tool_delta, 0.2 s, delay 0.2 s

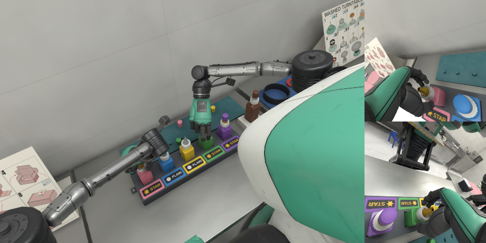R 27 652 522, -1 100 -1, -8 -1 -100, 42, tips 15 18 124, 24 75 125, 6 75 126, -10 40 66, -22 40 59. L -206 651 387, 1 100 1, 95 0 -32, 42, tips 15 -18 124, 24 -76 126, 6 -76 125, -10 -40 66, -21 -39 60. Base. Camera 776, -7 74 66, 100 10 0

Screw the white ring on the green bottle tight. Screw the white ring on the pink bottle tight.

R499500500501502456490t500505500i500495500m500494500r500500500l500500500 L499502500501499457490t500495500i500506500m500505500r500500500l501500500 B500500500
